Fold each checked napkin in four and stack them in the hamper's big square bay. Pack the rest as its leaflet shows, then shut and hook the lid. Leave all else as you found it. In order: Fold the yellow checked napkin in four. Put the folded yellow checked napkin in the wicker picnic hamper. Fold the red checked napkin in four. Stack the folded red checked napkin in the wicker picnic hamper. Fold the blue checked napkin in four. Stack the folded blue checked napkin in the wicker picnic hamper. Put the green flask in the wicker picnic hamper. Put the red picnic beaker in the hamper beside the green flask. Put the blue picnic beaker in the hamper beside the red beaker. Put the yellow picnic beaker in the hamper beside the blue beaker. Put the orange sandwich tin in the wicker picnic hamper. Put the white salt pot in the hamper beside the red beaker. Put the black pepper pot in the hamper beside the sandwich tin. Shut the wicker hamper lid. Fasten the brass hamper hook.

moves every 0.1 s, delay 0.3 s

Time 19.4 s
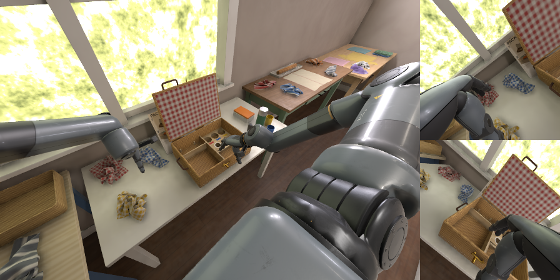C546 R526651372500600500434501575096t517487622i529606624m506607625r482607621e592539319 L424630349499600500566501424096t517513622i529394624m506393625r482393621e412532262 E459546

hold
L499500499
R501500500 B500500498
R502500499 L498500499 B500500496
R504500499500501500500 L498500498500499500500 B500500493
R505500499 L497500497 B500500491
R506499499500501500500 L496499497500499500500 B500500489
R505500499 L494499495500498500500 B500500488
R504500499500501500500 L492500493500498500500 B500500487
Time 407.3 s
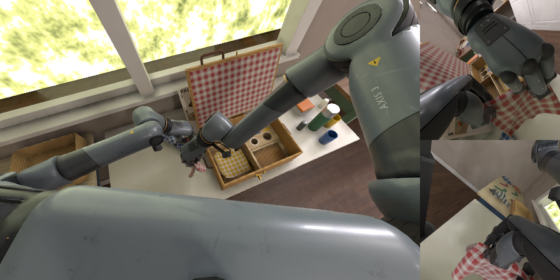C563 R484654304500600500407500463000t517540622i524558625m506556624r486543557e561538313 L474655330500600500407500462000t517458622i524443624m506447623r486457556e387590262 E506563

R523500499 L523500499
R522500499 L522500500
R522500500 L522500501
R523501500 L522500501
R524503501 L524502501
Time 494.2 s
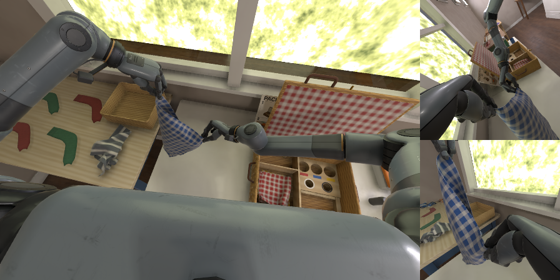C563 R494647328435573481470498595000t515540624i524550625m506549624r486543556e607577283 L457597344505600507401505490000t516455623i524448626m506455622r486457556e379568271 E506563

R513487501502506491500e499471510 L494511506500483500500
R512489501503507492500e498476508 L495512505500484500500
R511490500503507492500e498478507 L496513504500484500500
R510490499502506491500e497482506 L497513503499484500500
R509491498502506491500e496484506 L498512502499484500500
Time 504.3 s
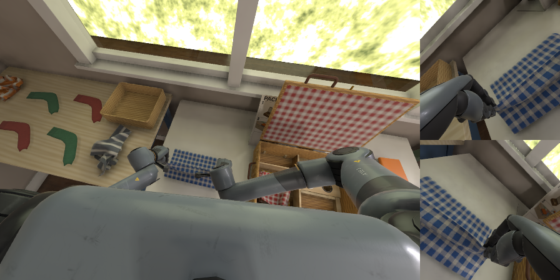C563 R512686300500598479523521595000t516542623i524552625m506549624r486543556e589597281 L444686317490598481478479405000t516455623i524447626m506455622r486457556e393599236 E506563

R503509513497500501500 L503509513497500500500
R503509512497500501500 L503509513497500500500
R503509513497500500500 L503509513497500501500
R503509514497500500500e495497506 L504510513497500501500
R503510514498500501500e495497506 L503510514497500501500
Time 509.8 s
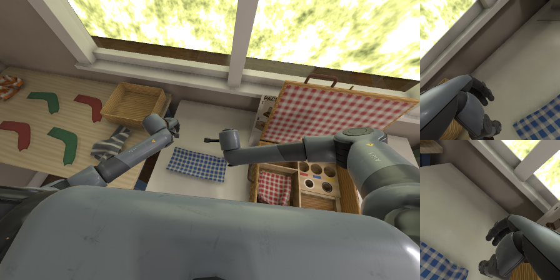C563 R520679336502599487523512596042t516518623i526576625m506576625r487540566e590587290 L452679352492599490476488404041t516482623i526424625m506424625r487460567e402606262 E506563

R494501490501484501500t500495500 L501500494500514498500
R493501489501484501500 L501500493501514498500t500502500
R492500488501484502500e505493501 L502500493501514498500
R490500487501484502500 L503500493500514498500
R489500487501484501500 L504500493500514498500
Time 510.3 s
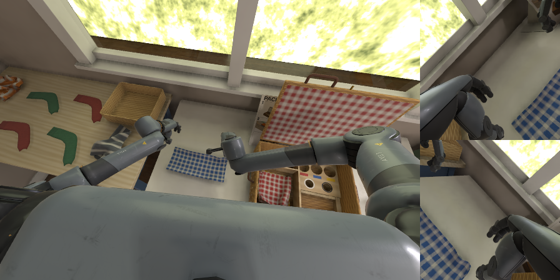C563 R518678330503600492499508600062t517508623i527586625m506586625r487540566e594585289 L452678348494600494455492411061t516492623i527414625m506414625r487460567e395601259 E506563

R489500487501485501500 L505500493501514498500
R488500486501485501500 L505500493501514498500
R486500485501484502500 L506500493500514498500
R485500484501484502500e498497503 L507500493500514498500
R485500484502484501500e496497505 L507500493501514498500
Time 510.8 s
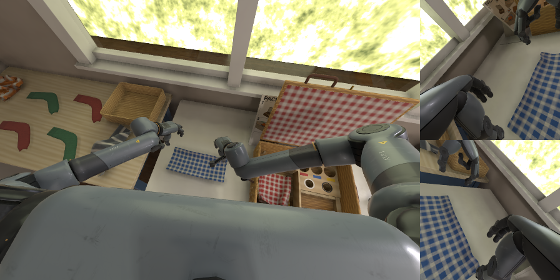C563 R512678323503600496469505595062t517507623i527586625m506586625r487540566e596582289 L455678345496600498432495426062t516493623i527414625m506414625r487460567e390594263 E506563

R484500484502484501500 L507500493501514498500
R483501483501485502500 L507499493500514498500
R483500483500486502500 L508499494500513498500e498485518
R490500489500491501500 L505500496500508499500e500491512
Le500497504
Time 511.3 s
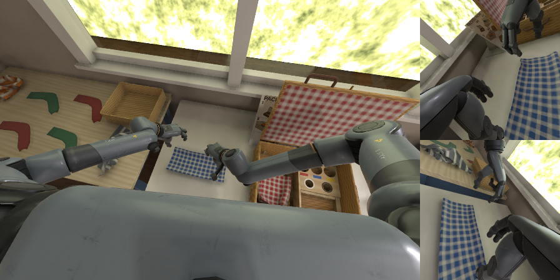C563 R503678314501600500441501581062t517507623i527586625m506586625r487540566e595582290 L459678341499600500415499447062t516493624i527414625m506414625r487460567e387586270 E506563

R500500500
R500500500500500500500
R499500500500499500500t500498500i500502500m500502500 L502500500500501500500t500502500i500497500m500497500
R493504498500494500500t500497500i500503500m500503500 L510504497500506500500
R486509496500489500500 L519509495500512500500
R483511496500488500500t500499500 L522511494500515500500
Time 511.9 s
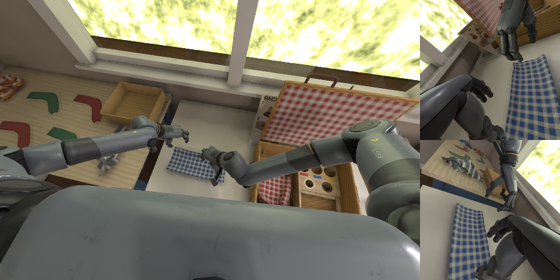C563 R500678310500600500433500574062t517507623i527586625m506586625r487540566e593582291 L460678340500600500410500456062t516493624i527414625m506414625r487460567e386582275 E506563

R483512497500488500500 L521512494500515499500
R484512497500487501500e484503507 L519512494500515499500
R485512497500487501500 L517513495500515500500
R487513497500487500500 L516513495500515500500
R487514498500487500500 L516514496500515500500
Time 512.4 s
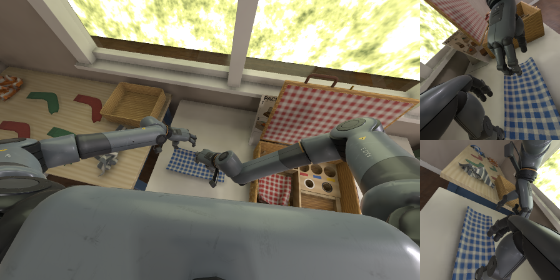C563 R493682309500600500421500561068t517505624i527589625m506589625r487540566e587584294 L469682337501600500403501476066t516495624i527411625m506411625r487460567e392584282 E506563

R488514499500487501500 L514515497500515500500
R489515499500487501500 L513515497500515499500
R490515500500487500500 L512515497500515499500
R491515500500488500500 L511515498500514500500
R491517501500493500500 L510517498500508500500
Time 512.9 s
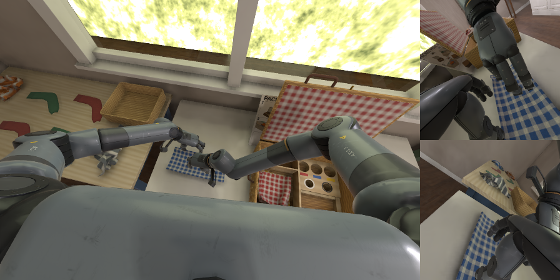C563 R485690307499600500408499539068t517505623i527589625m506589625r487540566e578587296 L478690335501600500400501504066t516495624i527411625m506411625r487460567e401590290 E506563

R491519501 L509519498500503500500
R493518501 L506518498
R495517500 L504516499
R498513500 L503513500
R499509500 L501510500
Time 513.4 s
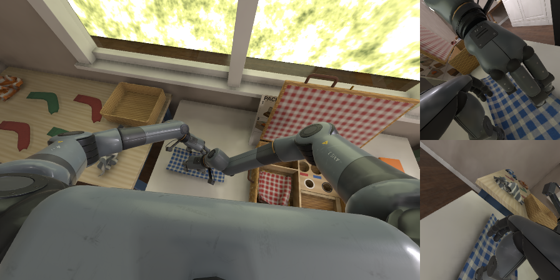C563 R480700308499600500403499523068t517505623i527589625m506589625r487540566e570593295 L484700333501600499403502524066t516495624i527411625m506411625r487460567e413596292 E506563

R501507500 L500507500
R501505500 L500505500
R500503500
hold
R500501500
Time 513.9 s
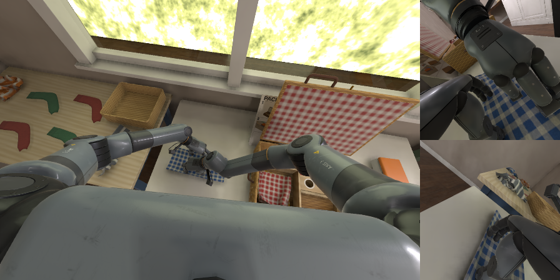C563 R479706308499600500403499523068t517505623i527589625m506589625r487540566e566598290 L485706333501600499403501524066t516495624i527411625m506411625r487460567e418600292 E506563

hold
R500501500500500500500t500502500i500498500m500498500 Lt500498500i500502500m500502500
Rt500507500i500497500m500497500 Lt501493500i500503500m500503500r500500499
Rt501513500i500494500m500494499r500500497 L500502500t501487500i500506500m500506499r500500497e501498502
Rt501517499i499492500m500493499 Lt501484499i499508500m500507499
Rt501512500r500500497 Lt500488500r500500497
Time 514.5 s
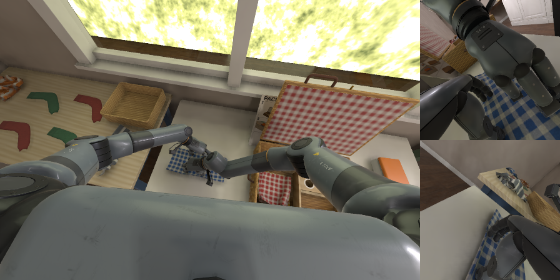C563 R479707308499600500403499523066t517505623i527588625m506588625r487540566e566599289 L485707334501600500403501523066t517495623i527412625m506412624r487460567e418600292 E506563

Rt500506500i500495500m500496500r500500497 Lt500494500i500504500m500504500r500500497
Rt500502500i500497500m500497500 Li500503500m500503501
Rt500499500i500499500m500499501r500500499 Lt500501500i500501500m500501501r500500499
Rt500494500i500503500m500503501r500500503 Lt500505500i500497500m500498500r500500503
Rt500491500i500505500m500505501r500500505 Lt500508500i501495500m500496500r500500505
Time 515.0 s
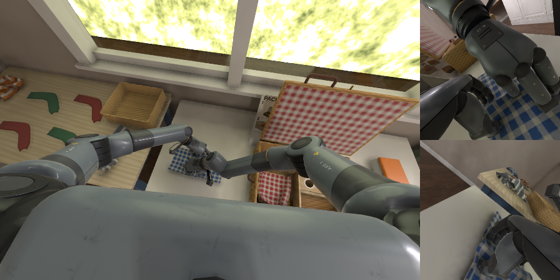C563 R479707308499600500403499524045t517519623i526579625m506580624r487540562e566599290 L485707334501600500403501523045t517482623i526421625m506420624r487460562e418600293 E506563

Rt500491500i500505500 Lt500508500i500495500m500495500
Rt500492500i500504500m500504500 Lt500508500
Rt500494500i500503500r500500501 Lt500506500m500497500
Lt500505500m500498501
Rt500501500i500498500m500498500 Lt500500501i500502500m500502501
Rt500508500i500497500m500497500r500500499 Lt500494500m500502500
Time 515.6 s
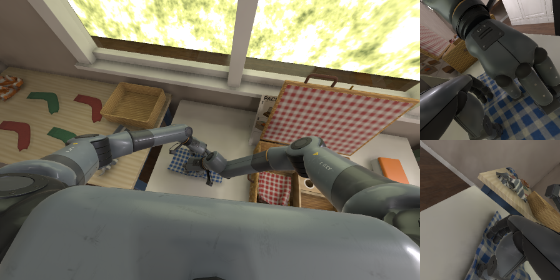C563 R479707308499600500403499523057t517510623i527583625m506583625r487540566e566599290 L485707334501600500403501523055t517489623i527417625m506417624r487460567e418600293 E506563

Rt501517499i499493500m500493499r500500497 Lt501487500i500505500m500504500r500500498
Rt501524497i499490499m500490498 Lt501481498i499507500m500507499r500500497
Rt501517498m500492499r500500497 Lt501483498i499507500m500507499
Rt500508499r500500498 Lt501490498i500506499m500506499r500500497
Rt500498501i500499501m500500501r500500499 Lt500497500i500504500m500504500r500500497
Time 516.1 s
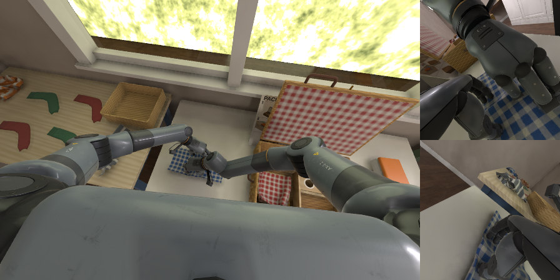C563 R479707308499600500403499523046t517517623i527580625m506580624r487540565e566599290 L485707334501600500403501523049t517485624i527420625m506418624r487460566e418600293 E506563

R500500500t499490502i500503501m500504501r500500502 Lt500501501r500500497
Rt499486502i500505501m500505501r500500504 Lt500502501r500500497
Rt499488501 Lt500502501m500501501r500499498
Rt500490501i500504500 Li500501500m500501501r500499500
Rt500492500i500503500m500501500 Lt500503501r500499502
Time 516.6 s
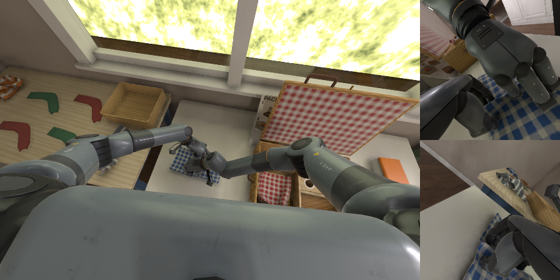C563 R479707308499600500403499523035t517524623i526575625m506576624r487540564e566599289 L485707334501600500403501523030t517473622i526427625m506426624r487460561e419600293 E506563

Rt500493500 Li500501500m500501500r500500503
Ri500501500
Rt500503500i500499500m500499500 Lr500501502
Rt501513499i500495499m500496499r500500499 Lt500505500i500498500m500498500r500500503
Rt501522497i499491499m500491498r500500497 Lt500508500i500496500m500497500r500500504
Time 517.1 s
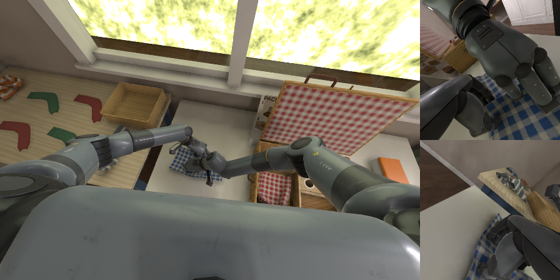C563 R479707308499600500403499523051t517512623i527580625m506579624r487540566e566599290 L486707334501600500403501523030t517474623i526428625m506427624r487459562e419600293 E506563

Rt502526495i499488499m500489498 Lt500509500i500495500m500496500r500500503
Rt501516497r500500497 Lt500508501
Rt500504500r500500497 Lt499507501m500497501
Rt500497502m500498501 Lt499506501
Rt500495502m500500501 Lt500499500i500501500m500500501
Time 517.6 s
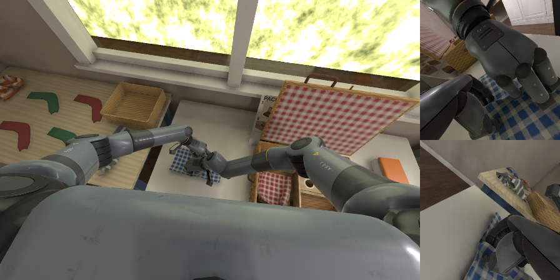C563 R479707308499600500403499523019t518535620i526570624m506569622r487540564e566599289 L485707334501600500403501523039t517480623i526424625m506424624r487459566e419600293 E506563

Rt499491502i500503501m500503502r500500502 Lt501492500i500503500m500503500r500500499
Rt499487502i501506501m500507501r500500505 Lt501486498i500506499m500506499r500500497
Rt499487502i501507501m500507501r500500505 Lt501483497i499507499m500507498
Rt500489501i501507500 Lt501489498r500500497
Rt500491500 Lt500497500m500503500r500500497
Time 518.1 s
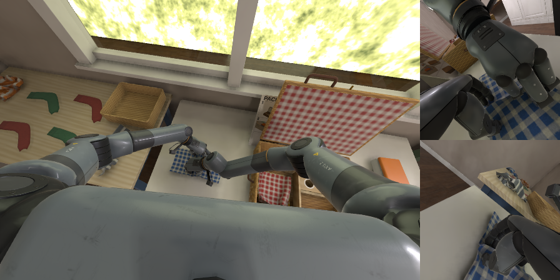C563 R479707308499600500403499523021t517530622i525568624m506568624r487540562e566599289 L485707334501600500403501523038t517480623i526425625m506424625r487460566e418600293 E506563

Rt500493500i500502500 Lt500502501m500501501
Rt500494500i500499500 Lt499504501r500500497
Rt500500501i500501500 Li500500501r500500499
Rt500511499i500497500m500496499r500500499 Lt500506501i500499501m500499501r500500502
Rt501521497i499492499m500491498r500500497 L499501500t500508502i500497501m500497501r500500506
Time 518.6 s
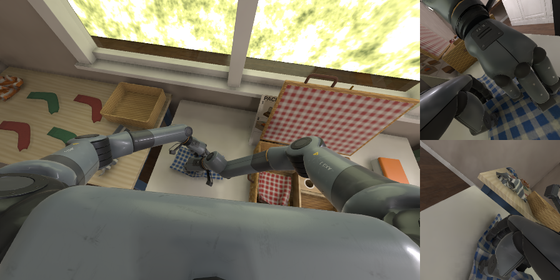C563 R479707308499600500403499523041t517517623i526576624m506574624r487540566e566599290 L485707334501600500403501524020t518468622i526431624m506431623r487459561e419600293 E506563

Rt503530492i499487498m500487496 Lt500508501r500500506
Rt502521494i499489498m500490497r500500497 Lt500508501i500497500m500497501
Rt500507498i500494499m500495499r500500497 Lt500507501
Rt499495503i500499501m500499502 Lt500506501m500498501
Rt499492504i500500501m500501502r500500497 Lt499505501
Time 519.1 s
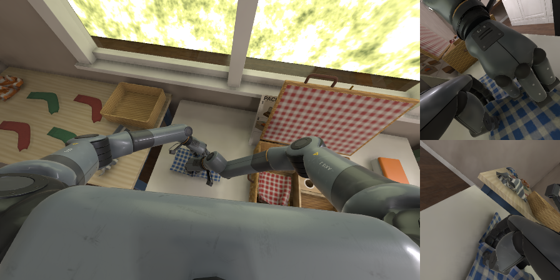C563 R479707308499600500403499523008t518540619i525566623m506564621r487540564e566599289 L485707334501600500403501523029t517475623i526429625m506429624r487460566e418600293 E506563

Rt499493503 Lt499505500m500498500
Rm500500501r500501497
Rt500497501r500501499 Lt500504500m500498500
Rt500497501i500501501m500500501r500501501
Rt500497501r500500502 Lt500501500
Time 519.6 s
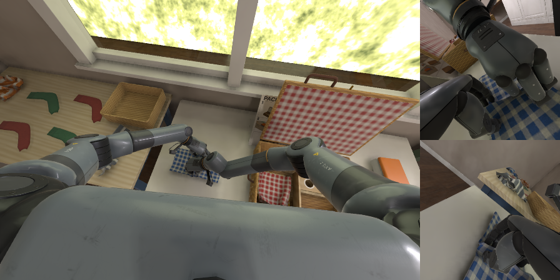C563 R479707308499600500403499523011t517536622i525564624m506563623r487541560e566599289 L485707334501600500403501523035t517480624i526428625m506428625r487460567e418600293 E506563

Rr500499503 Lt501495500i500502500m500502500r500500499
Rr500499503 Lt501491499i500504499m500504499r500500497
Rr500500503 Lt501489498i500505499m500505499
Lm500504499r500500497
Rr500500502 Lt500497500i500502500m500502500r500500497
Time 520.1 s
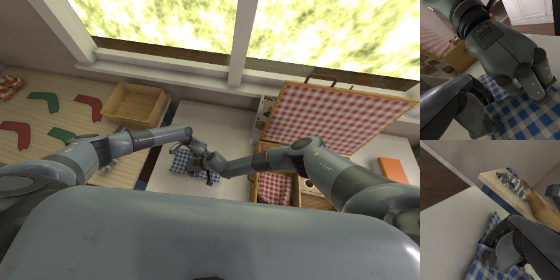C563 R479707308499600500403499523014t517533623i525564624m506563624r487541561e566599289 L485707334501600500403501523034t517479623i526429625m506428624r487459566e418600293 E506563

Rt500498501 Lt500502501r500500497
Li500500501m500500501r500500497
Rr500500501 Lr500499499
Rt500499500 Lt500503501
Lr500500501
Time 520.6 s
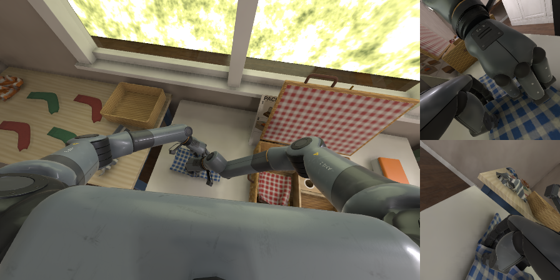C563 R479707308499600500403499523014t517533623i525564625m506563624r487541564e566599289 L485707334501600500403501524021t517471622i525433624m506432623r487459561e418600293 E506563

R500500500 L499502500i500499500r500501503
R500499500i500499500r500500502 L499503500i500500501r500501506
Li500499500m500500501
R499499501 Lt499503501
Rt500504499i500498499m500498499r500500499 Lt499500501i500502500m500502501
Rt500500501i500498500m500499500r500499500 Lt500497500i500503500m500501500
Rt500504499i500498499m500498499r500500499 L499504500t501488497i499508498m500506498r500500498
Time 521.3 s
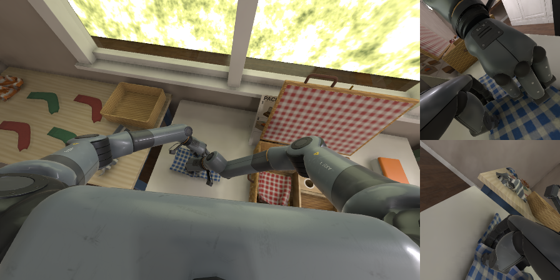C563 R479707308499600500403499523015t517532623i525563625m506563624r487541567e566599290 L485707334501600500403501524022t517472623i525433625m506432624r487460566e419600293 E506563

Rt501509498i500495499m500496499r500500497 Lt502481494i499511497m500510497r500500497
Rt500500501i500499501m500499501r500500501 Lt502481494i499511497m500510497
Rt499500500i500501500m500501500r500500501 Lt501484494i499509497m500508497r500500497
Rt500505498i500498499m500498499r500500499 Lt501489496i499507498m500506498r500500497
Rt501511496i500494498m500494498r500500497 Lt502485494i499509497m500507497
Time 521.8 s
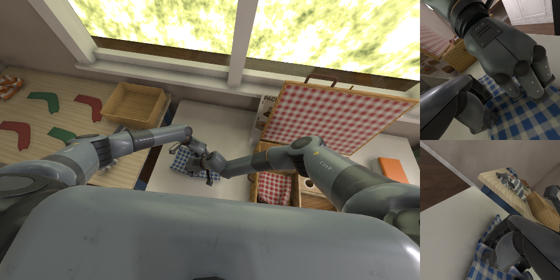C563 R478706308499600500403499523008t517536622i525560624m506560623r487541565e566599290 L485707334501600500403501524007t518463621i525440623m506438623r487460565e419600293 E506563

Rt501512496i499493498m500493498 Lt502486495m500507498r500500497
Rt502518493i499490497m500491496r500500497 Lt503479491i499513496m500510496
Rt503519492m500491496r500500497 Lt503479490r500499497
Rt503518493 Li499514495m500511495
Rt502516494i499491497m500492497r500500497 Lt502481491i499513495m500510496r500499498
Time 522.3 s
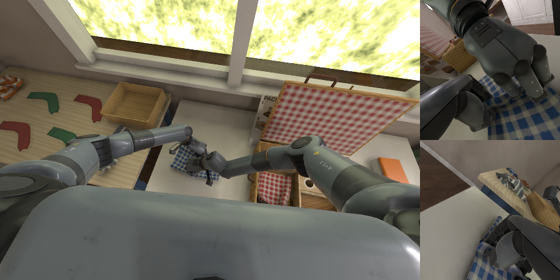C563 R478706308499600500403499523001t517540621i525558624m506557623r487540564e566599290 L485707334501600500403501524000t518458620i524442623m506442622r487460561e419600293 E506563

Rt502514494m500493497 Lt502483493i499512496m500509497r500499499
Rt502512496i499492498m500494498r500501497 Lt502485494i499511496m500508497r500499499
Rt501509497i500494498m500495498 Lt501487495i499509497m500506497r500499499
Rt502512496i499493498m500494498 Lt501485495i499510497m500507497
Rr500501499
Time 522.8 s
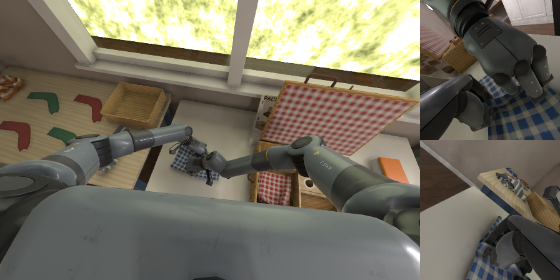C563 R478706308499600500403499523000t517541622i525558624m506557624r487540559e566599290 L485707334501600500403502524000t518459621i524443624m506443623r487458557e419600293 E506563

Rt503522490i499488495m500489495 Lt503476489i499515494m500512494
Rt504529485i499484493m500486492 Lt504473487i499517493m500514493
Rm500485492r500501500 Lt504473486
Ri499484493
Lt504472486m500514493
Rt505529485i499483493r500500499 Li499518493
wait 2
Li499518492m500515492
hold
R500497500 L499499500
R500491500 L499491500t504471485
R500487500 L500484500
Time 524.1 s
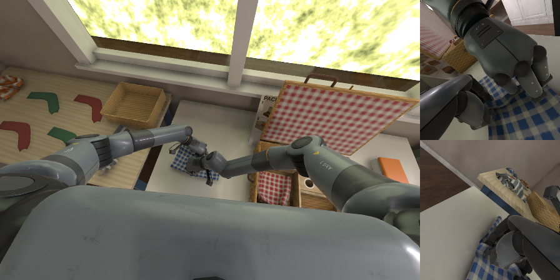C563 R478706308499600500403499523000t517541622i524557624m506557624r486543556e566599290 L485707334502600500403502524000t518459622i524444625m506444623r486457556e419600293 E506563

R500485500 L500481500
R500483500 L500482499
R500483500 L500482499
R500484500500500499500 L500483499
R499484500 L500483500500500501500
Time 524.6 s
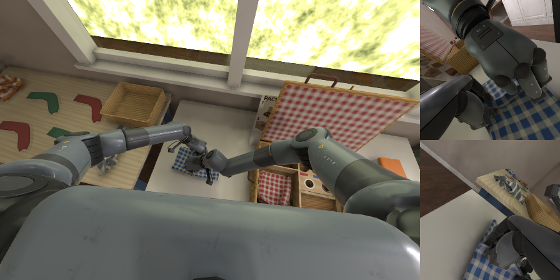C563 R478700308499600500403499524000t517541622i524557624m506556624r486543556e568594293 L485700333501600500403501523000t518459622i524444625m506445623r486457556e414597293 E506563

R499483499e499482512 L500483500e491488504
R499483499 L500483499
R499483500 L499483499
R500483499 L499483500
R500483499 L499483500
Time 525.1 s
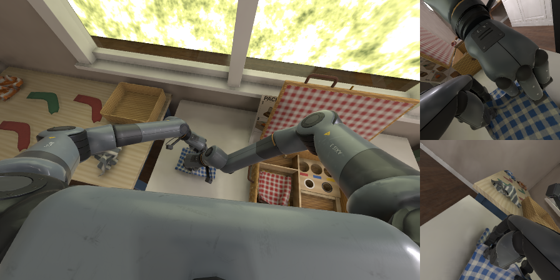C563 R478691308500600500403499524000t517541622i524557624m506556624r486543556e569586300 L485691333500600500403500523000t518459622i524444625m506445623r486457556e408592294 E506563

R499483499 L500484499
R499483499 L500484499
R499483499 L499483500
R499483499500497499500 L499483499500498500500
R500483499500494499500 L498484499500494501500
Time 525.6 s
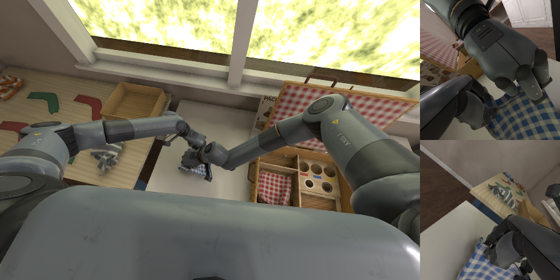C563 R478681307499600500403499523000t517541622i524557624m506556624r486543556e570577304 L485681332500600500403500524000t518459622i524444625m506445623r486457556e403587294 E506563

R501483498499492500500 L497484499500491500500
R502483498499491500500 L496484499500491500500
R503483498500491500500 L494484499500491500500
R503484498500491500500 L494483499500491500500
R503485498500491500500 L494484499500492500500
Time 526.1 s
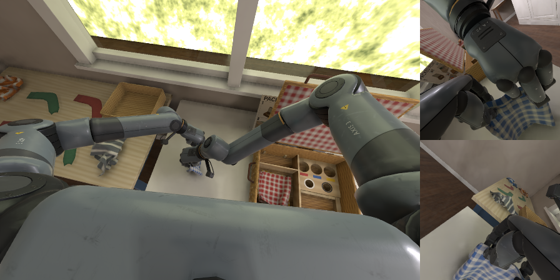C563 R478672307500600500401500514000t517541622i524557624m506556624r486543556e570567308 L484672332500600500401500514000t517459622i524444625m506445623r486457556e398582292 E506563

R504485498500491500500 L493485499500492500500
R504485498500489500500 L493486498500489500500e488489491
R504485498500487500500 L493486497500487500500
R504486498499485500500 L493486496500486500500
R505486498499485500500 L492486496500485500500
